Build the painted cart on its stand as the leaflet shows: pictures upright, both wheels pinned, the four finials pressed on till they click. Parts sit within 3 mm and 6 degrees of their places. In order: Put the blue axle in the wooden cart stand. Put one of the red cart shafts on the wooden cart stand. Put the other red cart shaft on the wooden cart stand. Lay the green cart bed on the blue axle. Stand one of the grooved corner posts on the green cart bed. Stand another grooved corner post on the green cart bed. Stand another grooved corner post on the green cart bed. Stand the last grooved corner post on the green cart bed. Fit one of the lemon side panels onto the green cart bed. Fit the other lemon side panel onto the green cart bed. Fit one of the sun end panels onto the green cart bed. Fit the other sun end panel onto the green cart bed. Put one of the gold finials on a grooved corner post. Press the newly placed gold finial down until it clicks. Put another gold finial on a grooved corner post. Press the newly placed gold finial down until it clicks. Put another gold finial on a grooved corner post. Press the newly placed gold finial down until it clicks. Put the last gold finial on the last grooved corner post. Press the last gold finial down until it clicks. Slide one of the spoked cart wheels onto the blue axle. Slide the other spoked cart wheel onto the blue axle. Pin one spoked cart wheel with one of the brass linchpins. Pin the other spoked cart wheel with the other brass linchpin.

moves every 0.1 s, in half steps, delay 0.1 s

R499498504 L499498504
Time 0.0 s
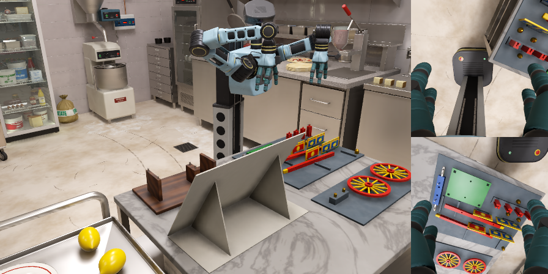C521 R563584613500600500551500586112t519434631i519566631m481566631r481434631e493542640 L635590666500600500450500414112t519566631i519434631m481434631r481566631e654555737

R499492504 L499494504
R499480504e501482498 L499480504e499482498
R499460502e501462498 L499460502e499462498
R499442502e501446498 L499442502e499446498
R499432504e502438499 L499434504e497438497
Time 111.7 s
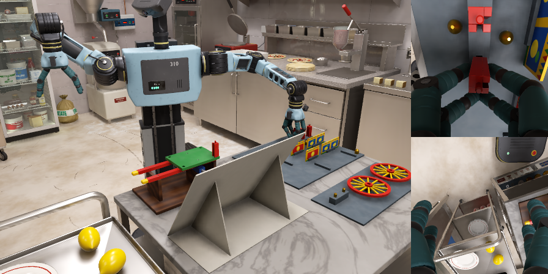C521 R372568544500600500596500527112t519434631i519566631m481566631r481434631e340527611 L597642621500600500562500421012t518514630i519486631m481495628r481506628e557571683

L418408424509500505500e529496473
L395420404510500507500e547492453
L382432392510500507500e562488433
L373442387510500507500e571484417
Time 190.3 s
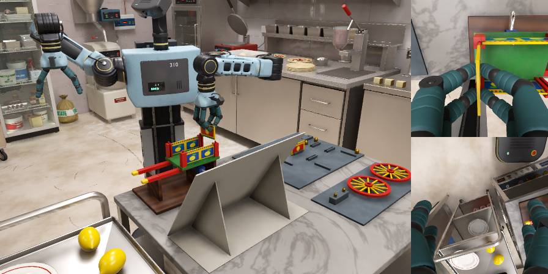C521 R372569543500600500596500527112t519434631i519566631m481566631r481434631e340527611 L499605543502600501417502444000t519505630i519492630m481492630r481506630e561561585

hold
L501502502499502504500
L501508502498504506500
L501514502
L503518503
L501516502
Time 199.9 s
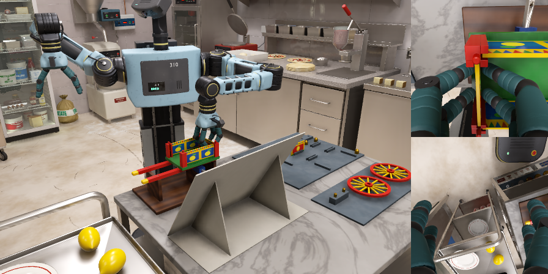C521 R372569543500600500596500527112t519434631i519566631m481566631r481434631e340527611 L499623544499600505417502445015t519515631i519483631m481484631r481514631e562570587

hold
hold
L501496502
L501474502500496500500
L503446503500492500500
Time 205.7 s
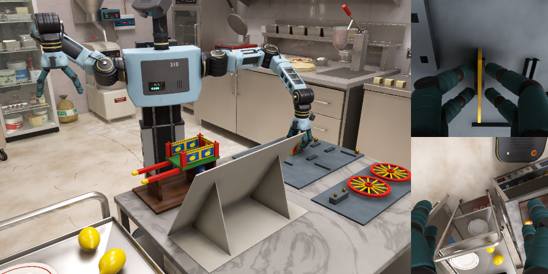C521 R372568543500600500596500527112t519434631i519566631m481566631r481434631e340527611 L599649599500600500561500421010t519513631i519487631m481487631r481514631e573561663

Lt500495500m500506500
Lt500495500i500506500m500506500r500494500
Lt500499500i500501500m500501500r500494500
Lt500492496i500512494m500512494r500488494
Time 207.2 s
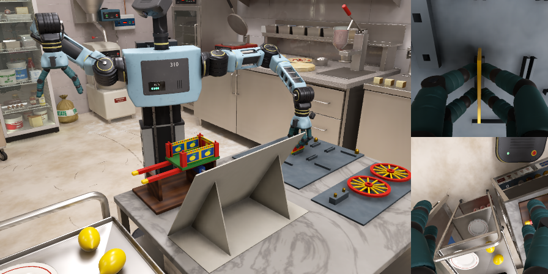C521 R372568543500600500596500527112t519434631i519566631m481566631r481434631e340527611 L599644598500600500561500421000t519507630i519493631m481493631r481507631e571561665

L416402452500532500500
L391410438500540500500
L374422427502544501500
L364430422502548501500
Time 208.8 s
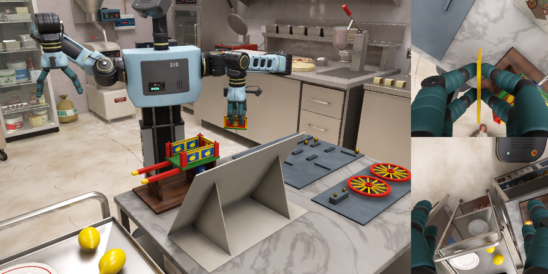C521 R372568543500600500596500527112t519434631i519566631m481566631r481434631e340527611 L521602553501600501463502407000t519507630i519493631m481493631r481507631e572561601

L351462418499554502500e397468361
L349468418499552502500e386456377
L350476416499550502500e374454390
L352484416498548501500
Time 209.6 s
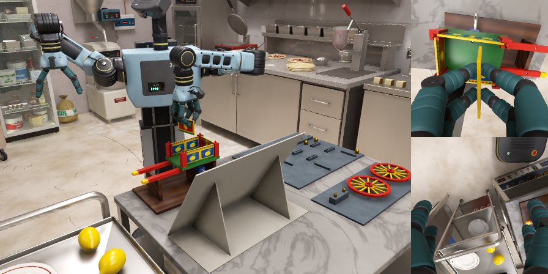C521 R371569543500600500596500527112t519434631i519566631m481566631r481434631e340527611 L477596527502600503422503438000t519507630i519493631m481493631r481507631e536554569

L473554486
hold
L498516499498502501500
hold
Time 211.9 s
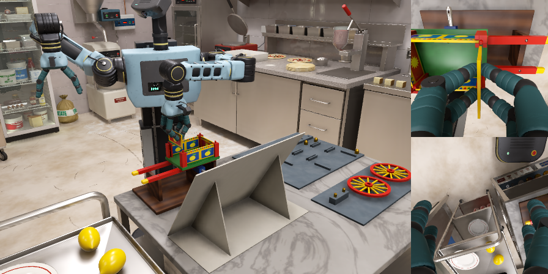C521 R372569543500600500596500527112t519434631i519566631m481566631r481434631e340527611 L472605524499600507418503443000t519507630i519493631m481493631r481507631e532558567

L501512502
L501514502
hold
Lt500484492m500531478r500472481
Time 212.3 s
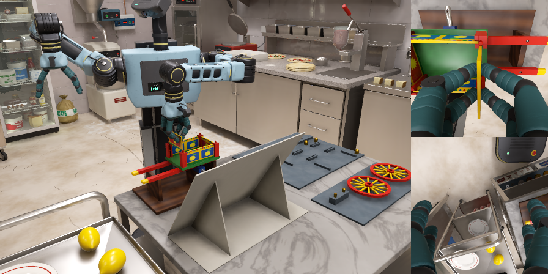C521 R372569543500600500596500527112t519434631i519566631m481566631r481434631e340527611 L472606524499600507418503443000t519507630i519493631m481493631r481507631e532559567

L501500502
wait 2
L499504502
L499510502
hold
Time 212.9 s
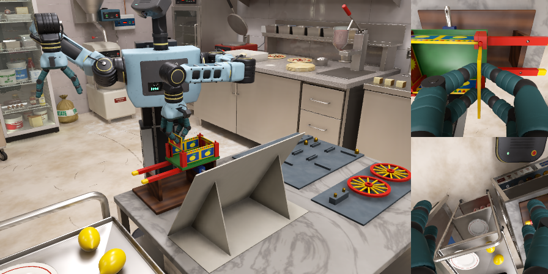C521 R372569543500600500596500527112t519434631i519566631m481566631r481434631e340527611 L472607524499600507418503443000t519507630i519493631m481493631r481507631e532559567

L501506502
hold
hold
hold
L501514502
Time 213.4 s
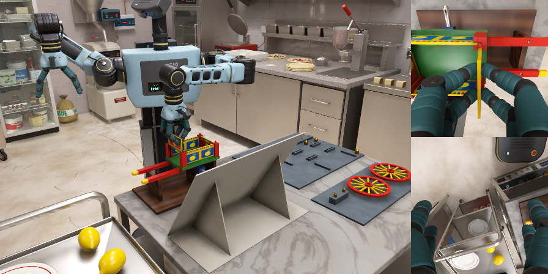C521 R372569543500600500596500527112t519434631i519566631m481566631r481434631e340527611 L472608524499600507418503443000t519507630i519493631m481493631r481507631e532560567

L501530502
L501544502
L501548502
L503544503
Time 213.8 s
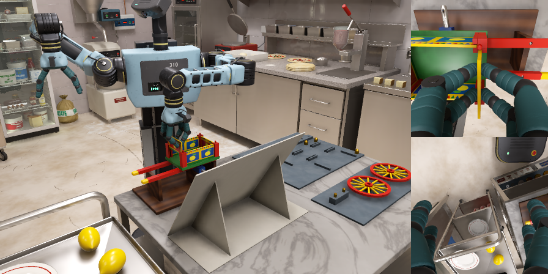C521 R372569543500600500596500527112t519434631i519566631m481566631r481434631e340527611 L472613524499600507418504443000t519507630i519493631m481493631r481507631e532562567

L501538502
L501532502
L501524502
L501514502
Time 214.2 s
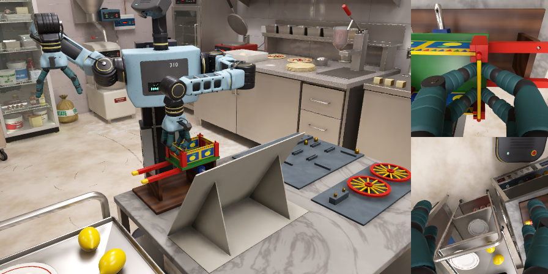C521 R372569543500600500596500527112t519434631i519566631m481566631r481434631e340527611 L472619524499600508418504443000t519507630i519493631m481493631r481507631e532565567

hold
hold
hold
Lt500488494i500523486m500524485r500478486
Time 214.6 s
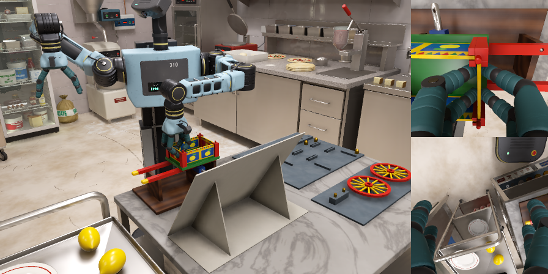C521 R372569543500600500596500527112t519434631i519566631m481566631r481434631e340527611 L472620524499600507418503443000t519508630i519492631m481493631r481508631e533565567

Lt500496498i500508496m500509496r500492496
Lt500501500i500499500m500499500r500501500
Lt500503500i500497500m500497500r500503500
Lt500505500i500495500m500495500r500505500
Lt500514500i500486499m500486499r500514499
Li500487500r500513500
Lt500508501i500491500m500491500r500509500
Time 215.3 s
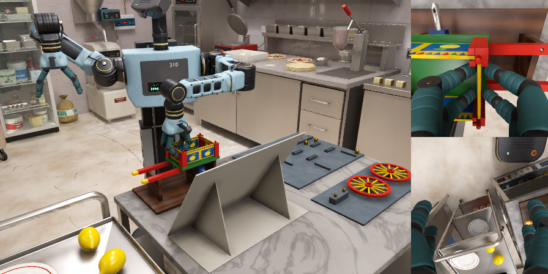C521 R372569543500600500596500527112t519434631i519566631m481566631r481434631e340527611 L472620524499600507418503443016t519517630i519484631m481485631r481516631e533565567

hold
hold
L501494502
L505470506
L512442510
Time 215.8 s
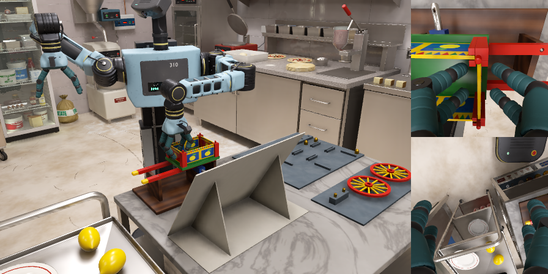C521 R372569543500600500596500527112t519434631i519566631m481566631r481434631e340527611 L472620524499600507418503443027t519522631i519478631m481478631r481522631e533565567

L532420524
L558414544502500501500
L588432568503498503500
L614456586
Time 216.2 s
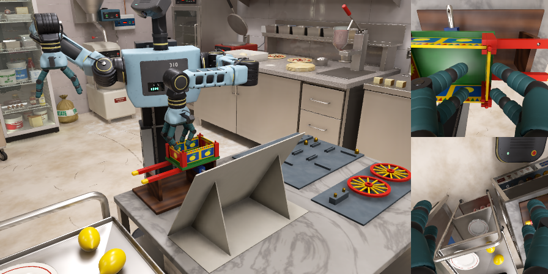C521 R371569543500600500596499527112t519434631i519566631m481566631r481434631e340527611 L477609528499600507418503443027t519522631i519478631m481478631r481522631e541560571

L629484599503498503500
L636506605
L635520607504498501500
L635526607506498502500
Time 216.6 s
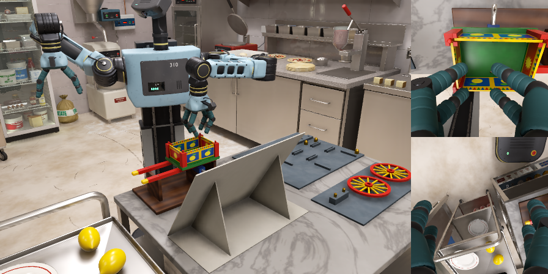C521 R372568543500600500596499527112t519434631i519566631m481566631r481434631e340528611 L496606542497600507418501443027t519522631i519478631m481478631r481522631e561561586

L637528607
L637528609504498501500
L637528609
L637526609504498501500
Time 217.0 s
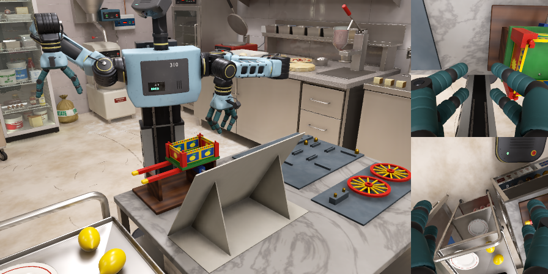C521 R372569543501600500596499527112t519434631i519566631m481566631r481434631e340528611 L517610558495600508419501442027t519522631i519478631m481478631r481522631e576564610

L634526611
L634526611
L632528612502498501500
L631528614
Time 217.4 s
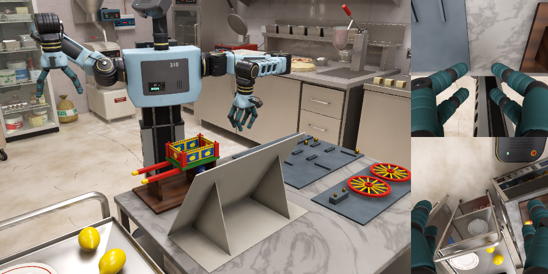C521 R372568543500600500596500527112t519434631i519566631m481566631r481434631e340527611 L538614574494599509419500441027t519522631i519478631m481478631r481522631e579564639

Re499500502 L628530617501498498500e452488676
L625532620e440488662
L620534623499498498500e427492647
L617534624e421492633
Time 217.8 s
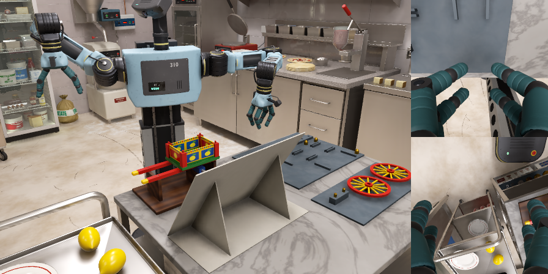C521 R372568543500600500596500527112t519434631i519566631m481566631r481434631e340527611 L558619591494599508420500440027t519522631i519478631m481478631r481522631e571562665

L615536626499498498500
L613538627
L612542629499500496500
L611544631497500495500e431492565
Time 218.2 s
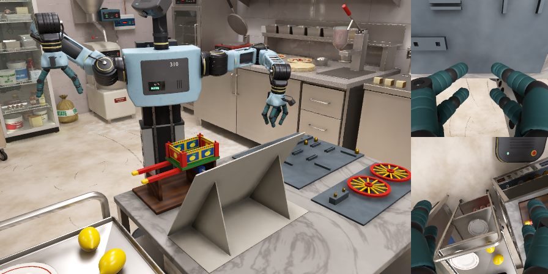C521 R372568544500600500596500527112t519434631i519566631m481566631r481434631e340527611 L576624610494600507420499440027t519522631i519478631m481478631r481522631e559560681

L610548629e444500548
L606554627497498495500
L597562616
L584570602499498496500
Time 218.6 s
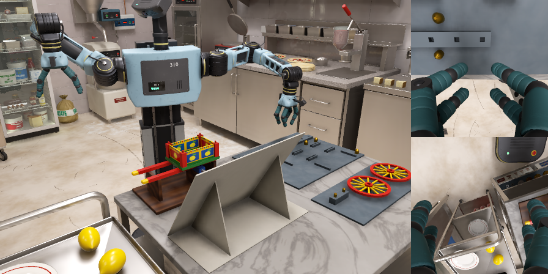C521 R372568544500600500596500527112t519434631i519566631m481566631r481434631e340528611 L592632629495600505421499439027t519522631i519478631m481478631r481522631e552560687

L561578574e499514502
L540578549
L521558527
L509534513
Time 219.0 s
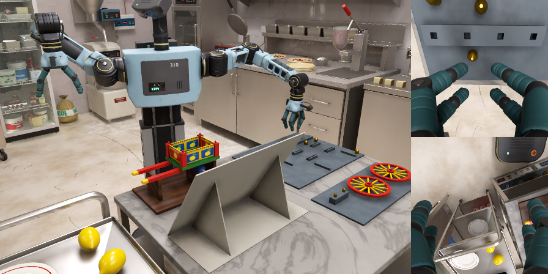C521 R372568544500600500596500527112t519434631i519566631m481566631r481434631e340528611 L602644640496600504421499439027t519522631i519478631m481478631r481522631e553562687

hold
hold
hold
hold
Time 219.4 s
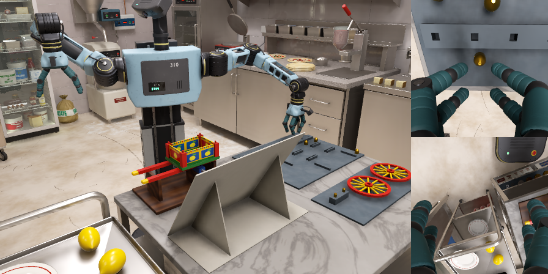C521 R372568544500600500596500527112t519434631i519566631m481566631r481434631e340528611 L603647641497600505421500439027t519522631i519478631m481478631r481522631e553562687

hold
hold
L497500497
hold
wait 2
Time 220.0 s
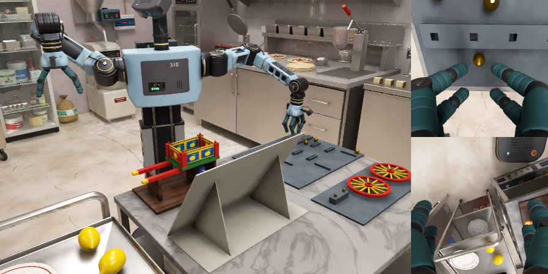C521 R372568544500600500596500527112t519434631i519566631m481566631r481434631e340528611 L602647641497600505421500439027t519522631i519478631m481478631r481522631e553562687

hold
L499518502498500499500t500501500i500499500m500499500r500501500
L499536502
L499542502
L500536500t500501500i500499500m500499500
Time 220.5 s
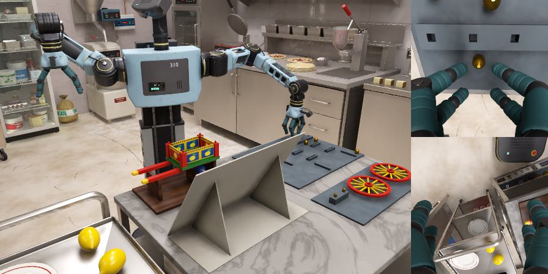C521 R372568544500600500596500527112t519434631i519566631m481566631r481434631e340528611 L602651641497600504421500439029t519522631i519478631m481478631r481523631e554563686

L500522500
hold
hold
hold
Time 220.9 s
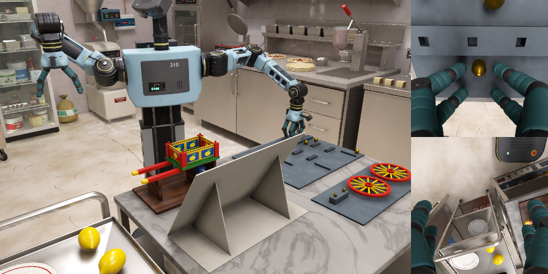C521 R372568544500600500596500527112t519434631i519566631m481566631r481434631e340528611 L602653641497600504421500439030t519523631i519477631m481477631r481523631e555563685

hold
Lt500487500i500512500m500512500r500489500
hold
Lt500491500i500509500m500509500r500491500
Lt500496498i500507498m500507498r500494498
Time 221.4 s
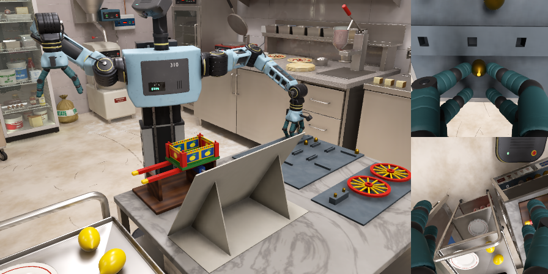C521 R372568544500600500596500527112t519434631i519566631m481566631r481434631e340528611 L602653641497600504421500439014t519514632i519484632m481487631r481514631e555563685

Lt500492496i500514494m500511495r500489495
Lt500488493i500521490m500516491r500484492
Lt500488494
Lt500486495i500521491m500511495r500489495
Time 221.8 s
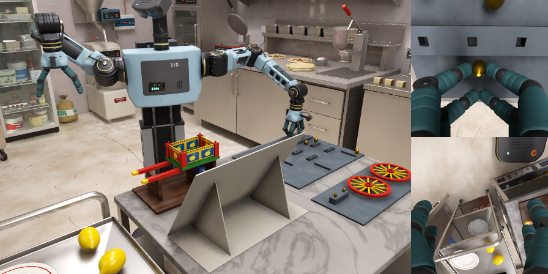C521 R372568544500600500596500527112t519434631i519566631m481566631r481434631e340528611 L602654641497600504421500439012t519514630i519485631m481495627r481506628e555563685

Lt500488496i500518493m500508497r500492497
Lt500492498i500512496m500502500r500498500
Lt500494498i500510496m500501500r500499500
Li500511496r500499500
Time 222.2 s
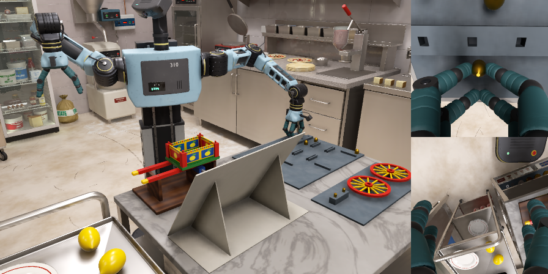C521 R372568544500600500596500527112t519434631i519566631m481566631r481434631e340528611 L602654641497600504421500439013t519514631i519484631m481494629r481507628e555563685

hold
L498484499
L497456497500502500500e486494511
L484428483500510500500e481488513
L464410458502520501500t500493498i500512496m500503499r500497499e484484512
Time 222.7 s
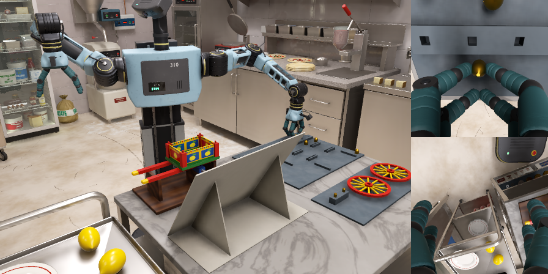C521 R372568544500600500596500527112t519434631i519566631m481566631r481434631e340527611 L602650641497600504421500439013t519514631i519484631m481494629r481507629e553562687

L442404429501532502500t500492497i500514494m500505498r500495498e492480506
L422408404501540502500t500490496i500516493m500506497r500493497e506484493
L408416387501548504500t500489496i500518492m500508496r500492496e523490480
L400424379503552505500t500488495i500520491m500510495r500490495e539498468
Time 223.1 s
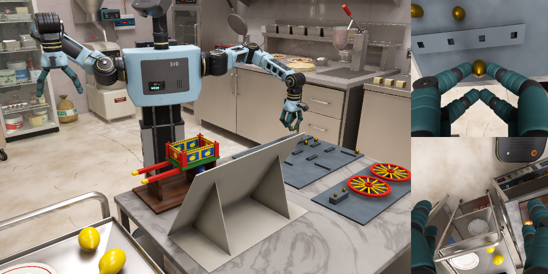C521 R372568544500600500596500527112t519434631i519566631m481566631r481434631e340527611 L594636630498600505412500453013t519514631i519485631m481494628r481506629e553560687

L395426375501554504500t500487494i500521490m500511494r500489494e548504458
L393430375501556504500e560506445
L391432374499558504500t500487495e570512427
L391432376498560506500e575512408
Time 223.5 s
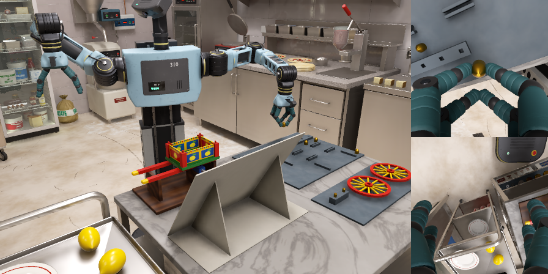C521 R372568544500600500596500527112t519434631i519566631m481566631r481434631e340528611 L578625611498600506402499480012t519513631i519485631m481494628r481506628e561560679

L388432377498562506500e580512392
L388432379497562503500e577512375
L386434379498564501500
L383436380496562501500
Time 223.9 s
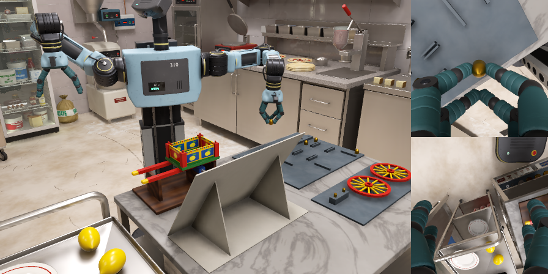C521 R372568543500600500596500527112t519434631i519566631m481566631r481434631e340527611 L561614592498600506401497512012t519513631i519485631m481494628r481506628e573562661

L379440379496562501500
L378444378496562501500
L376450378496560499500
L374458377494560498500
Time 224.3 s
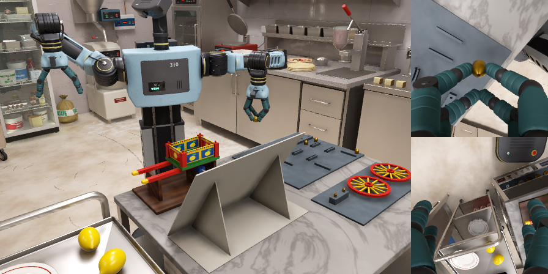C521 R372568543500600500596500527112t519434631i519566631m481566631r481434631e340527611 L544605573501600505410498544012t519513631i519485631m481494628r481506628e580562632

L372466376494558498500e463484308
L372474376495556496500
L374488381495552496500
L382508390493546496500
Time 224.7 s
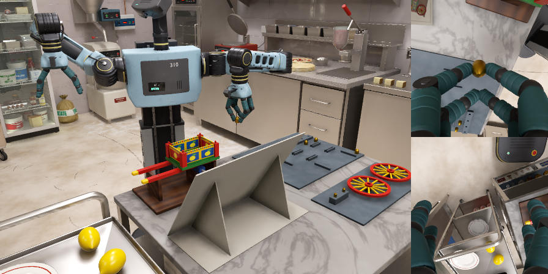C521 R372569543500600500596500527112t519434631i519566631m481566631r481434631e340527611 L525600553503600503428500569012t519513631i519485631m481494628r481506628e573560603

L404532409493538496500
L435558439494528498500
L462560466496520499500
L483544487
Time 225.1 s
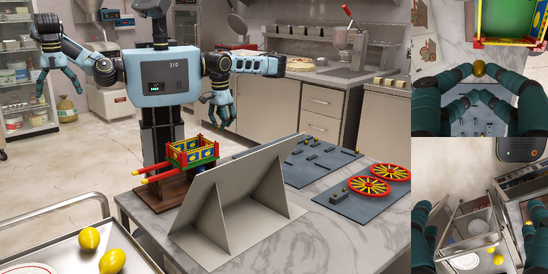C521 R372569543500600500596500527112t519434631i519566631m481566631r481434631e340528611 L510605539506600501443503582012t519513631i519485631m481494628r481506628e564562589

hold
Lt500489496i500519492m500508496r500492496
Lt500493498i500513495m500503499r500498499
Lt500495499i500511496m500501500r500499500
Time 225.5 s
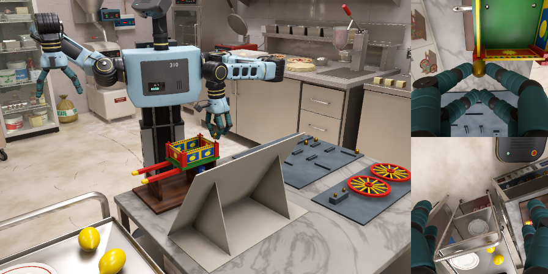C521 R372568543500600500596500527112t519434631i519566631m481566631r481434631e340528611 L509609538506600500446504584012t519514631i519485631m481494628r481506628e563563588

Lt500494498r500499500
L501500502
hold
L503500505
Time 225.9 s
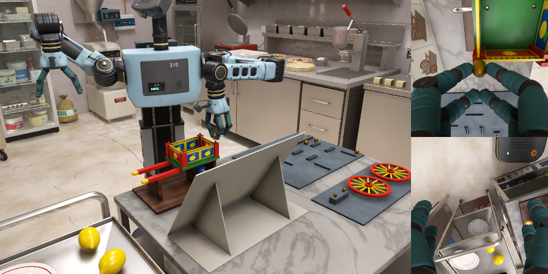C521 R372569543500600500596500527112t519434631i519566631m481566631r481434631e340528611 L509609538506600500446504584013t519514631i519485631m481494629r481507629e563563588

hold
hold
hold
L502504501501498502500
L502506499503498503500
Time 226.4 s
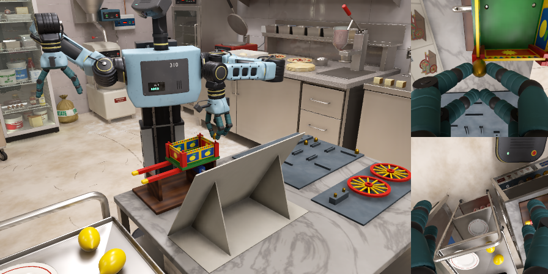C521 R372569543500600500596500527112t519434631i519566631m481566631r481434631e340528611 L509609538506600499446504584013t519514631i519485631m481494629r481507629e564563588

L502506499
hold
hold
hold
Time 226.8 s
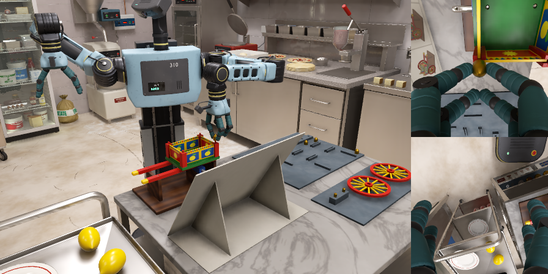C521 R372569543500600500596500527112t519434631i519566631m481566631r481434631e340528611 L509610538505600501445502583013t519514631i519485631m481494629r481507629e563564588

hold
L502502501
L500504500
L500508500
L499510502
L501512502
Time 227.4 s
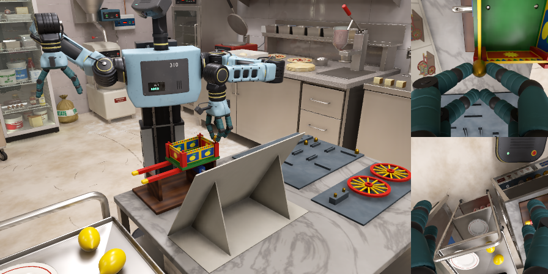C521 R372569543500600500596500527112t519434631i519566631m481566631r481434631e340528611 L509611538505600501445502583013t519514631i519485631m481494629r481507629e563564588

L501512502
L501508502499500502500
hold
Lt500493498i500512496m500503499r500497499
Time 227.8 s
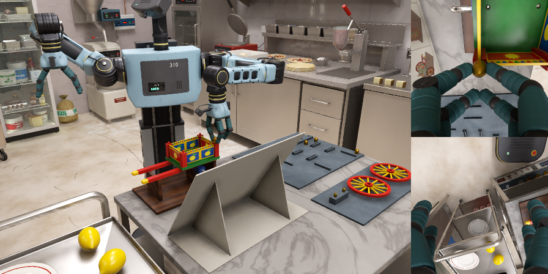C521 R372569543500600500596500527112t519434631i519566631m481566631r481434631e340528611 L509613538504600501445501583013t519514631i519485631m481494629r481507629e563565588

Lt500492497i500514494m500505497r500495497
Lt500490497i500516494m500506497r500493497
Lt500489496i500517493m500508496r500492496
Lt500495498i500508497m500503498r500497498
Lt500501500i500499500m500499500r500501500
Lt500503500i500497500m500497501r500503501
Lt500505500i500496500m500495501r500505501
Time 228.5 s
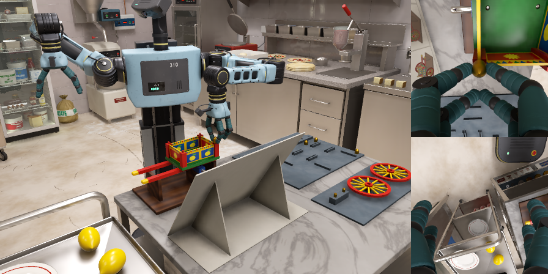C521 R372569543500600500596500527112t519434631i519566631m481566631r481434631e340528611 L509613538504600501445501583015t519515631i519484631m481493628r481507628e564565588

Lt500509500i500491500m500488502r500511502
Lt500507500i500493500m500488502r500512502
Lt500504500i500497500m500489501r500510501
Lr500507501
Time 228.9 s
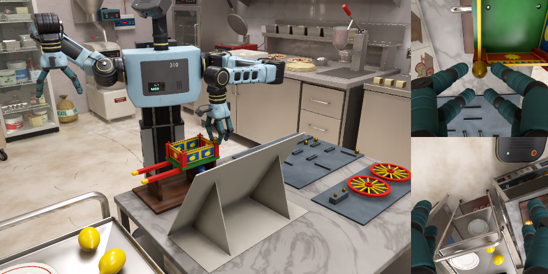C521 R372569543500600500596500527112t519434631i519566631m481566631r481434631e340528611 L509613538504600501445501583030t519523631i519477631m481483630r481517630e564565588

Lt500499500
hold
L502478501499500502500m500499501
L502448499501500504500
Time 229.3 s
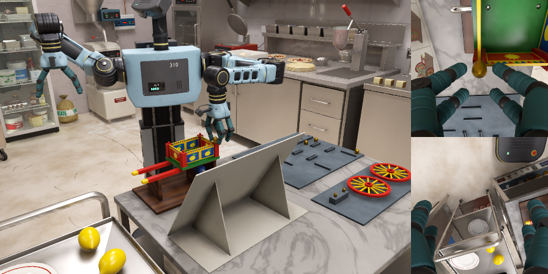C521 R372569543500600500596500527112t519434631i519566631m481566631r481434631e340528611 L509613538504600501445501583029t519523631i519477631m481478630r481522631e564565588

L510444488500500506500
L522466475498500506500
L527488473496500505500
L521500479
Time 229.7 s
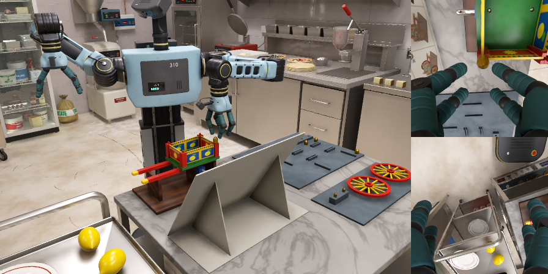C521 R372569543500600500596500527112t519434631i519566631m481566631r481434631e340528611 L511606535501600501445500583029t519522631i519477631m481478631r481522631e564563589

hold
hold
L502500501500500500500
L501500502
